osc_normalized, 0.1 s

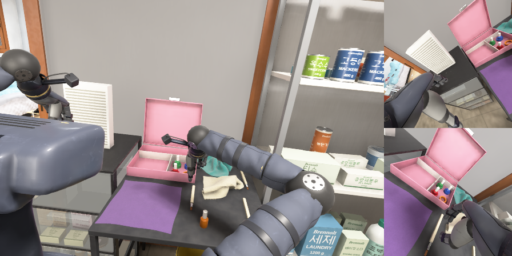R 539 -273 118, 1 0 -100, 99 -14 1, 30, tips 15 25 124, 24 69 125, 7 69 125, -10 40 66, -21 39 59. L 482 147 288, 0 0 -100, -100 0 0, 96, tips 15 12 123, 21 -106 124, 4 -106 125, -13 -107 122, -28 -104 102. Base. Camera -154 -187 545, 94 -10 -33, -7 -99 9

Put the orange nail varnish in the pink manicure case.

[-0.134, -0.044, 0.001, 0.000, 0.000, 0.000, 0.38, 0.000, 0.000, 0.000, 0.000, 0.000, 0.000, 0.000, 0.000, 0.000, 0.000, 0.000, 0.000, 0.000, 0.000, 0.000, 0.000, 0.000, 0.000, 0.000, 0.000, 0.000, -1.00, 0.000, 0.000, 0.000, 0.000, 0.000, 0.000, 0.000, 0.000, 0.000, 0.000, 0.000, 0.000, 0.000, 0.000, 0.000, 0.000, 0.000, 0.000]
